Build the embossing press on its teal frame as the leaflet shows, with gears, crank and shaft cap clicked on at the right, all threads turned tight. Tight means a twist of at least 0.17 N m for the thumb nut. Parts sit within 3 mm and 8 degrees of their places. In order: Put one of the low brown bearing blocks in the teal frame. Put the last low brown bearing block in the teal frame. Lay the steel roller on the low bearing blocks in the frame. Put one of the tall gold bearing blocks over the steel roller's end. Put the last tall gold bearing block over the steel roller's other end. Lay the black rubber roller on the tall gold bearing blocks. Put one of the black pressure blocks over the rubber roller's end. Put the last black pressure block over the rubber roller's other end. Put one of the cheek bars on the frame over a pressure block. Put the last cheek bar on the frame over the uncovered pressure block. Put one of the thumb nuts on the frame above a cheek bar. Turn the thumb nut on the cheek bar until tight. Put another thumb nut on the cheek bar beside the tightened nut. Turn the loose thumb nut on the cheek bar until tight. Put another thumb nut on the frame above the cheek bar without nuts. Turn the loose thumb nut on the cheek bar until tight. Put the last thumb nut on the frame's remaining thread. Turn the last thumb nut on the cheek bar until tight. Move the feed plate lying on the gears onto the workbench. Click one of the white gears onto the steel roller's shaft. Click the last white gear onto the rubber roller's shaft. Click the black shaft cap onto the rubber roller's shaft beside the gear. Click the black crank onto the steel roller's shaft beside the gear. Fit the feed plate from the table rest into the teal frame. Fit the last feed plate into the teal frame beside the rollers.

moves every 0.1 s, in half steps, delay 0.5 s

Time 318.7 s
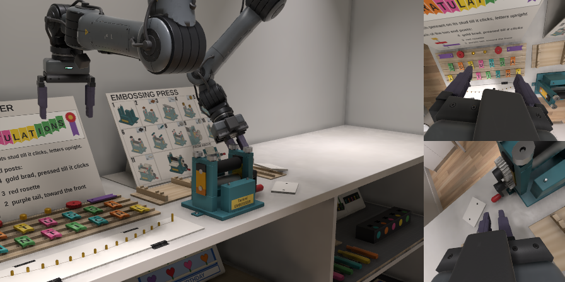C512 R524582589542579455410529467027e539469615 L415542531493599507588503548094e483500464

R526508558533580488500
R526506558531582490500
R525506560529586489500
R523506559526588493500
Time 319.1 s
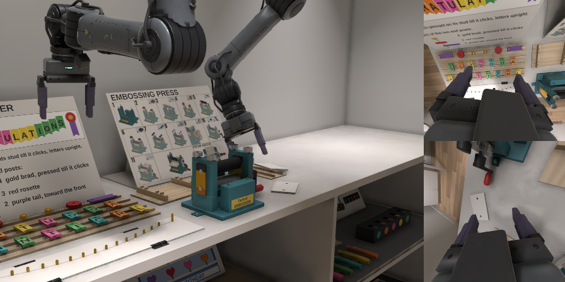C512 R530583602530588463417544535082e558467622 L415542531493599507588503548094e483500464

R527506560523590494500e561488500
R529506561521592496500e555488498
R525506562516594499500
R527506562514594501500
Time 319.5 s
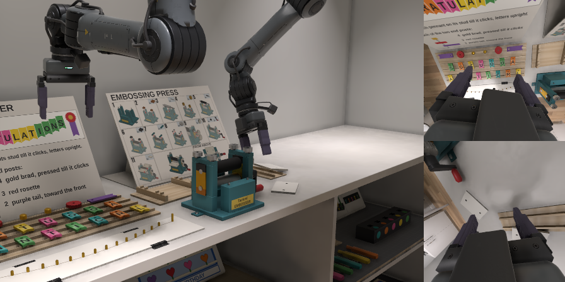C512 R535585615518594470461535585082e572465623 L415542531493599507588503548094e483500464

R527506562512592502500
R522510553507580503500
R517514540503562505500
R508518520501534504500
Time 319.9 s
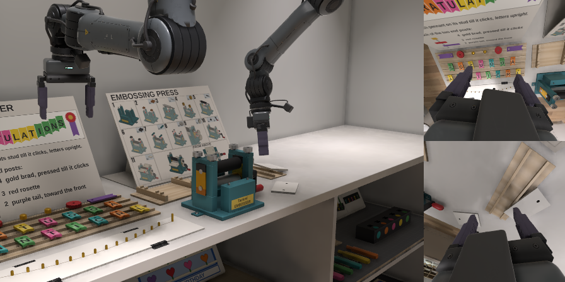C512 R541586629504598479529519594082e585463622 L415542531493599507588503548094e483500464

R501518504
R498512500
hold
hold
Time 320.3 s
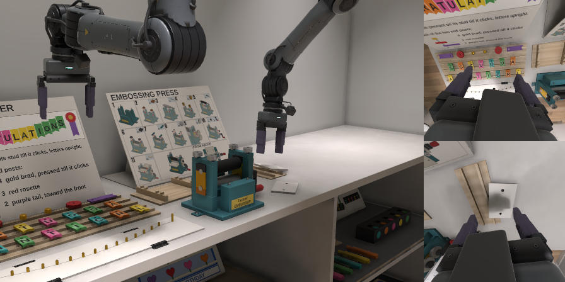C512 R546588642491599488580514558082e592464619 L415542531493599507588503548094e483500464

hold
hold
hold
R498500500e505514487
